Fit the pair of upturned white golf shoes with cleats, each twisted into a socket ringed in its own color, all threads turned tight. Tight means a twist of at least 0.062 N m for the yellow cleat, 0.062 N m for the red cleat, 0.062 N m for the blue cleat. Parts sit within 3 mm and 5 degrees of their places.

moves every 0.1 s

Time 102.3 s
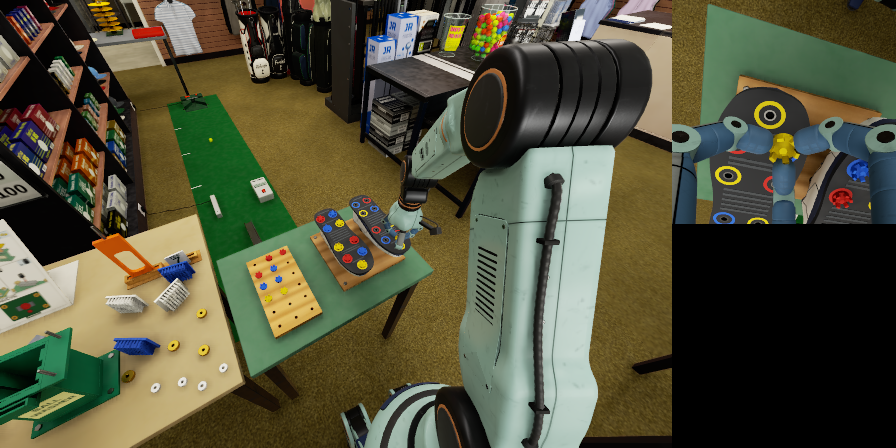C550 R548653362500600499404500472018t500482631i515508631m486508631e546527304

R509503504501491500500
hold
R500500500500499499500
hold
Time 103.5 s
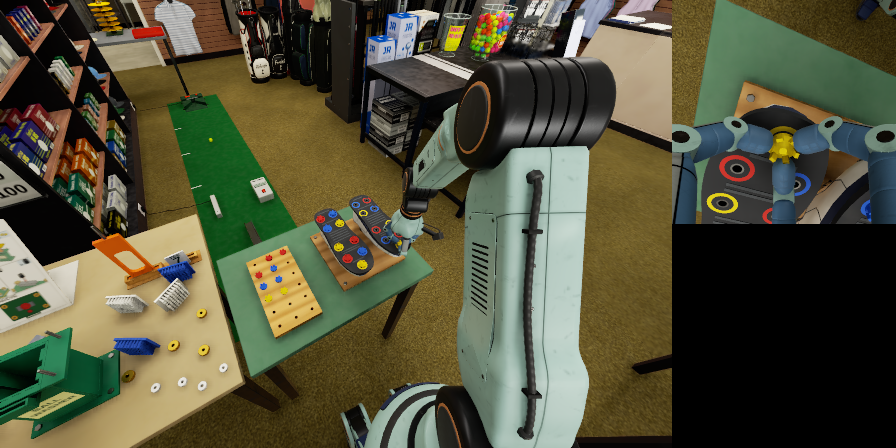C550 R551661363500600500407500464018t500482632i515508631m486508631e547532309

R500501500500516500500
R500499500500527500500
R500497500500536500500
R500497500500545500500
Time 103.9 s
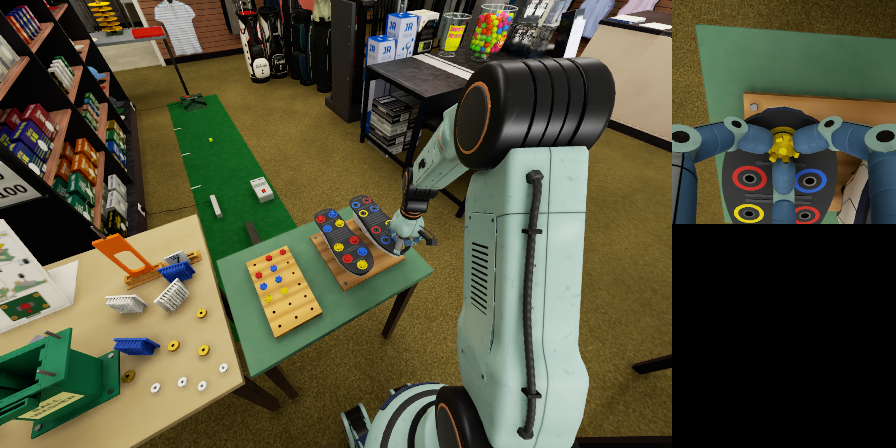C550 R551661363500600500400500502018t500482632i515507631m486508631e547532309

R500497500500551500500
R500498500500555499500
R500498500500555499500
R500498500500554500500
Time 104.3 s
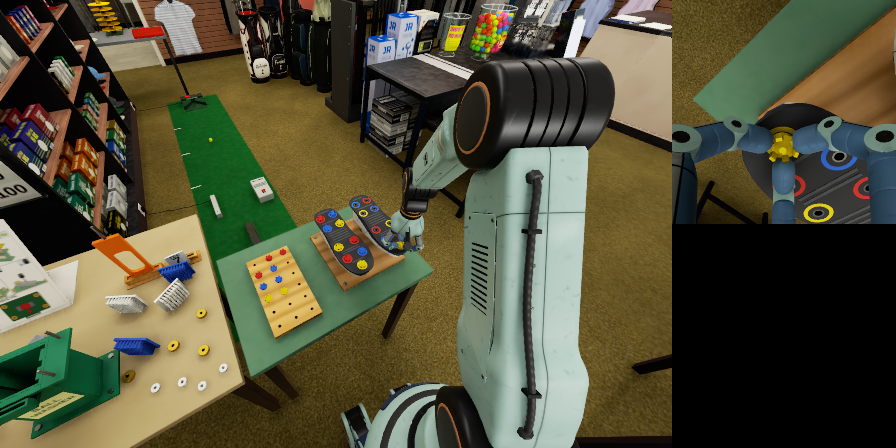C550 R551661363500600500431500573018t500482632i515507631m486508632e547532309

R500498500500555500500
R499498500500555500500
R499498500500555500500
R499498500500555500500
